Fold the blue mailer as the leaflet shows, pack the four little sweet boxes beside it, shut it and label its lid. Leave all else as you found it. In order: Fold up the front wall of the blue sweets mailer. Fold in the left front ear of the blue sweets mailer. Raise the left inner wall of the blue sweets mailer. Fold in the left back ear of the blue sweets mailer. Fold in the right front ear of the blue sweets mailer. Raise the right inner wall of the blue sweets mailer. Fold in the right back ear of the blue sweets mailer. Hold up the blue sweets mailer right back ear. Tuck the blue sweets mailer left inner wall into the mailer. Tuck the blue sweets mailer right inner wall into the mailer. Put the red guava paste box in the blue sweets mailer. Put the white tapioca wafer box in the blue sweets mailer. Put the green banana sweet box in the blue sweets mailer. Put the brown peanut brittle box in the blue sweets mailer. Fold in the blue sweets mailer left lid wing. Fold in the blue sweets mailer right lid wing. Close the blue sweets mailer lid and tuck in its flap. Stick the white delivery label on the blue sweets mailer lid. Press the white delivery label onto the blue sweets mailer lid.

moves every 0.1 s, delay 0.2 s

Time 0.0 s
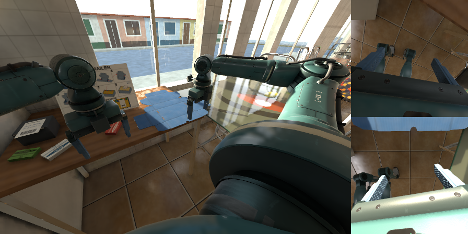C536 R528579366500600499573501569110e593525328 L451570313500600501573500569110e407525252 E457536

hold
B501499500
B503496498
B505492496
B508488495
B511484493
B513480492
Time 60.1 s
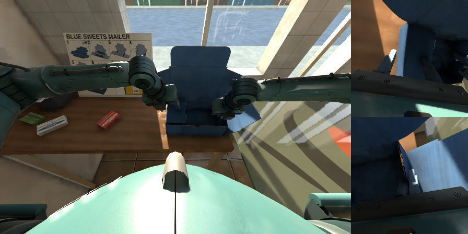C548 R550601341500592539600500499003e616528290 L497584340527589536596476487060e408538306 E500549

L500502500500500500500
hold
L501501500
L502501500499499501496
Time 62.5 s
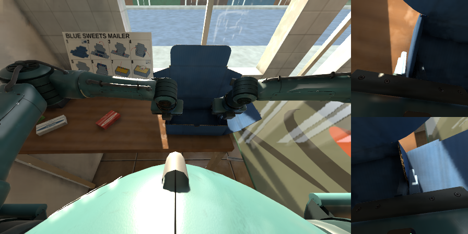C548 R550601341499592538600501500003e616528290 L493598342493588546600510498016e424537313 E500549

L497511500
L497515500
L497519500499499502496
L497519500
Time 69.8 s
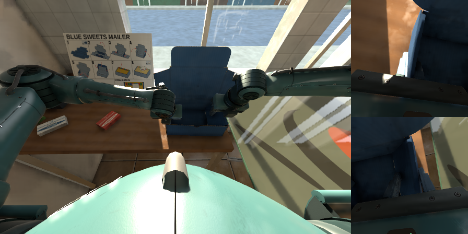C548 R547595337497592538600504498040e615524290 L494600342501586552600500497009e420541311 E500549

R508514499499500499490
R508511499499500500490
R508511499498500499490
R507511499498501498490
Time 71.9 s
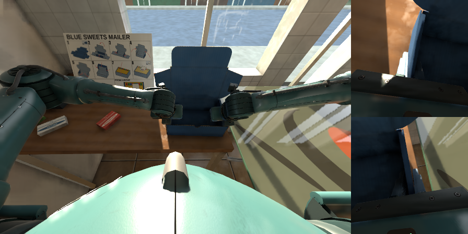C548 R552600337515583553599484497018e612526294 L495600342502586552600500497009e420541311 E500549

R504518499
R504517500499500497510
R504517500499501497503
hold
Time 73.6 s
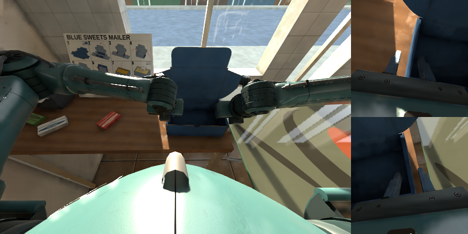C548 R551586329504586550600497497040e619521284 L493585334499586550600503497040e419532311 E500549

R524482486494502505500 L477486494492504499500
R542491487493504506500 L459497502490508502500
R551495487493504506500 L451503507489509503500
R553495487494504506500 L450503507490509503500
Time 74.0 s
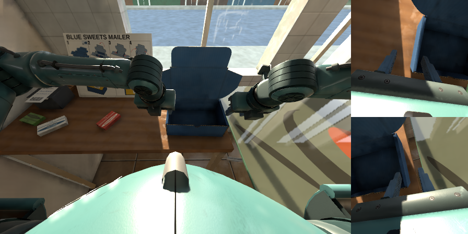C548 R561579323499591542600504494040e629523269 L483579331503592540600501491067e407530305 E500549

R553496487494505506500 L450503507490510502500
R553496487494505506500 L449503507489510503500
R552495487493505506500 L449503507489509503500
R553495487493505506500 L449502506490509503500
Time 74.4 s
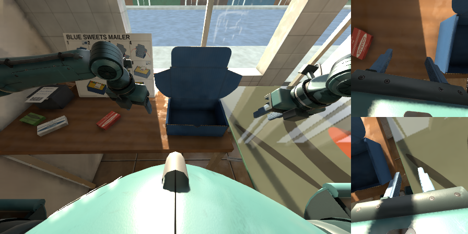C548 R582576318492593535598513487040e637536244 L462580334504597525597502476077e390532292 E500549

R553495487493505506500e498521472 L449502506490510503500e482500478
R552496487493504506500e497519480 L449502507490510503500e486500481
R552495488493504506500 L449502508490510504500e490501486
R552495487493505506500 L452502507490509503500e494500491
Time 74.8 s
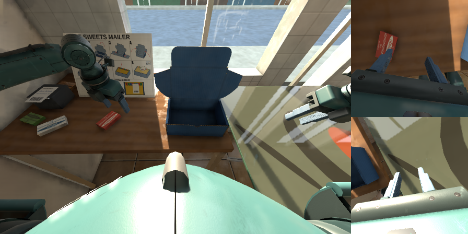C548 R604574312484595526596521480040e636545230 L440580336503600509593501463077e381533282 E500549

R552495487494505506500 L470502504494505502500
R549495488494504505500 L490500501498502501500
R531497493496503503500
R511499498
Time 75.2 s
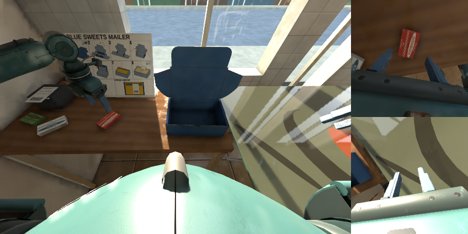C548 R626571307476595519592529472040e635547227 L427581338501600500589499455077e379533280 E500549

L500501500
R500500501499500499500
hold
hold
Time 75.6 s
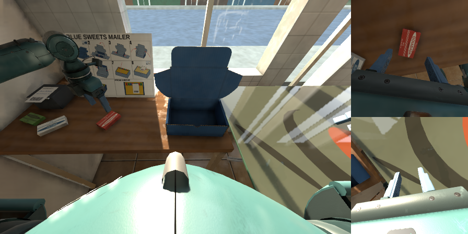C548 R629571306476595518591529470040e636547227 L427581338500600500589500455077e380533280 E500549

R500500500 L499518501
L499535501500501500500
L498543501
L499540501500501500496
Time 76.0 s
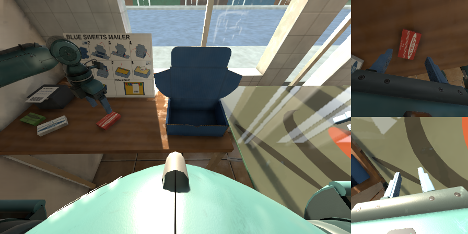C548 R629571306476595518591528470040e636546227 L427588338500600500589500454077e379536280 E500549

L499532501
L500522500
L500510500
L500503500
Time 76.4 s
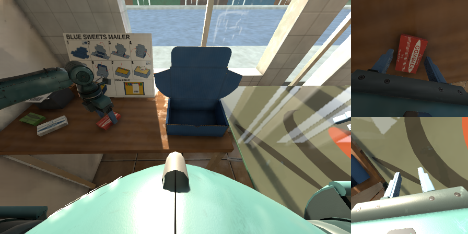C548 R629571306476595518591528470040e636546227 L426602339500600499588500453073e380540280 E500549

hold
L500500500501500500470
hold
hold
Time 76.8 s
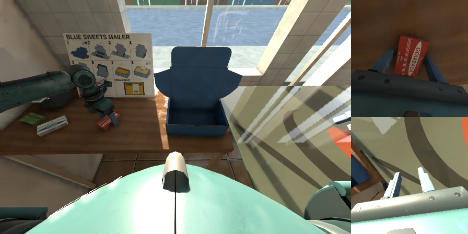C548 R629571306476595518591528470040e636546227 L426603339500600500588500453067e380541280 E500549

hold
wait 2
L500498500
L500490500
L504481500
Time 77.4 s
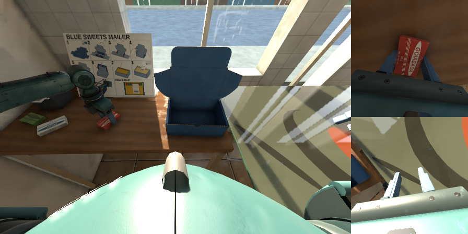C548 R629571306476595518591528470040e636546227 L426603339500600500588500453054e380541280 E500549

L520478500500497500500e506489511
L538480500499495500500
L547481499499494500500
L549482499500494500500
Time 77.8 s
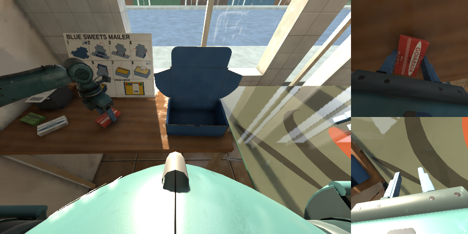C548 R629571306476595518591528470040e636546227 L432595339500600500590500456054e383537284 E500549

L548483499500494500500
L549485499500494500500
L549486499500494500500e530492526
L550487499500494500500e533489525
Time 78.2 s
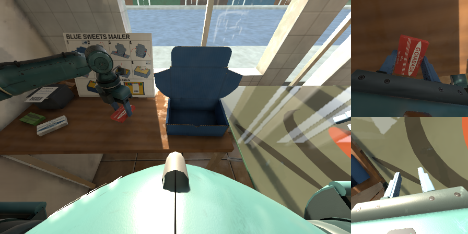C548 R629571306476595518591528470040e636546227 L452588338500600500593500464054e393535296 E500549

L549488500500494499500
L549489499500494499500
L550489499501494500500
L550491499501494500500
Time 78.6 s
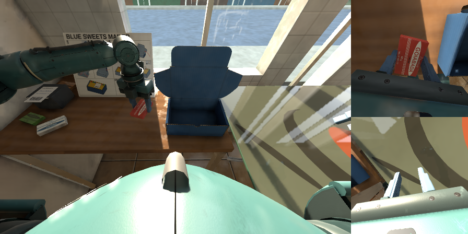C548 R629571306476595518591528470040e636546227 L474582338500600500596500473054e408531306 E500549

L551493499500494500500
L551494499500494499500e546492513
L551495500500495499500
L551496500501494500500
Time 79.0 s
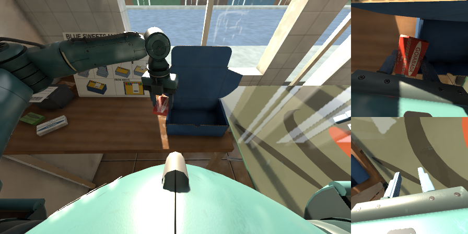C548 R629570306476596518591528470040e636546227 L495579337499600499598500482054e427529313 E500549

L551499499501494500500
L551500499501494499500
L551501499500494499500
L548502500500494500500
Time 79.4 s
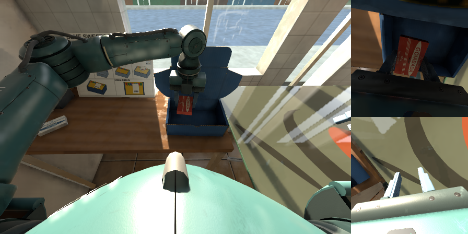C548 R629571306476595518591528470040e636546227 L517578337499600500600501490054e448528315 E500549

L530502500
L510501500
hold
hold
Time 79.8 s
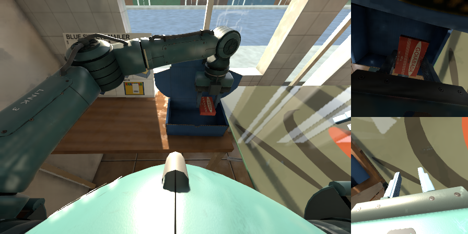C548 R628571306476595518591528470040e635546227 L533579337499600500600501497054e462529313 E500549

hold
hold
L501518500e499506500
L501537501e500515501
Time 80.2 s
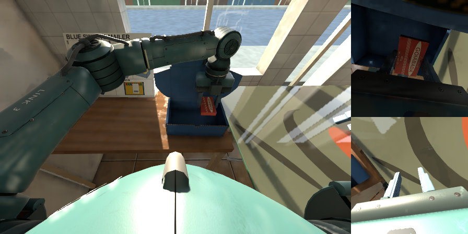C548 R629571306476595518591528470040e636546227 L533579337500600500600500497054e462529313 E500549

L502546500
L502543500
L501534500
L500523501500500500513
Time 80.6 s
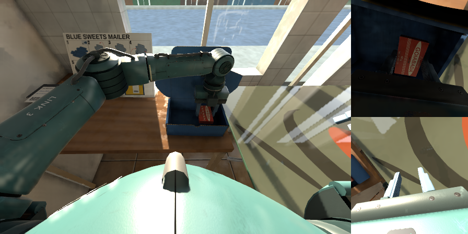C548 R629571306476595518591528470040e636546227 L534596337500600500600500496054e462537313 E500549

L500511500
hold
hold
L499497500
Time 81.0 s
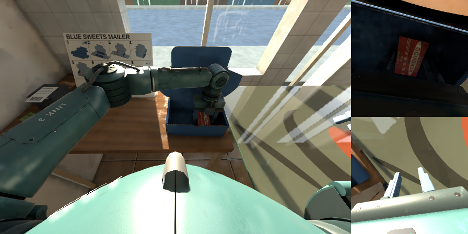C548 R629571306476595518591528470040e636546227 L534602337500600500600500496067e463541313 E500549

L500480501
L497462501501500500510
L479462500501503500500e475476504
L459472498500507500500
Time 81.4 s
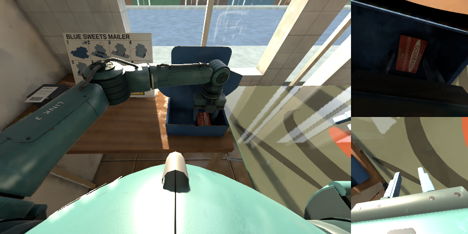C548 R629571306476595518591528470040e636546227 L533594337500600500600500496072e462537313 E500549

L448479499499508500500
L447482498499508500500
L446485498499508500500
L445487498499509500500e449493493
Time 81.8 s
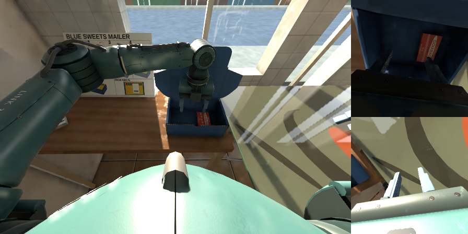C548 R629571306476595518591528470040e636546227 L514584336500600501599500486077e441531315 E500549

L444490498499509501500e449493489
L445492497500509501500e451497486
L444494497500508500500e450500482
L444496498499508500500e453500479
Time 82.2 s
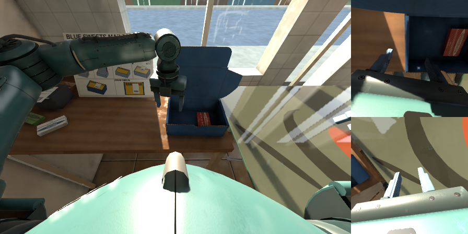C548 R629571306476595518591528470040e636546227 L491579336500600501596500473077e419529311 E500549

L444497498499508500500
L444499498499508501500
L445500498500508501500
L444501498500508501500
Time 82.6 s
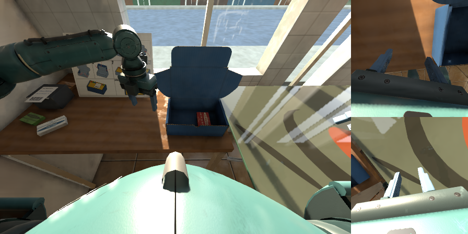C548 R629571306476595518591528470040e636546227 L467577335500600500593500462077e400530300 E500549

L444502497500508500500
L445502498499508500500
L445503498499509500500e473501466
L445503498500508501500
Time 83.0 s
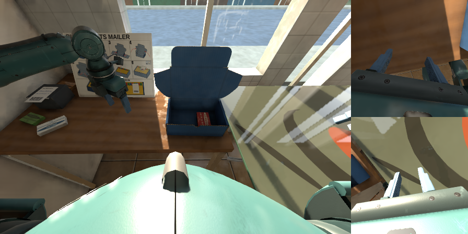C548 R629571306476595518591528470040e636546227 L443578334501600500587500451077e385532286 E500549

L445503498500508501500
L445503498500508500500
L445504498500508500500
L444504498500508501500
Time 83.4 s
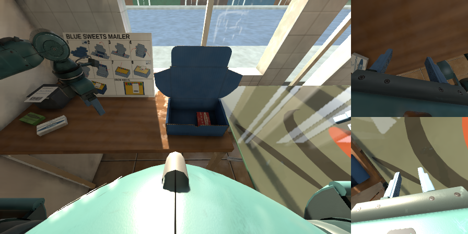C548 R629571306476595518591528470040e636546227 L419579333500600500581500441077e375533272 E500549

L444503498500509501500
L445502498500509500500
L445502498500508500500
L445502498500508500500
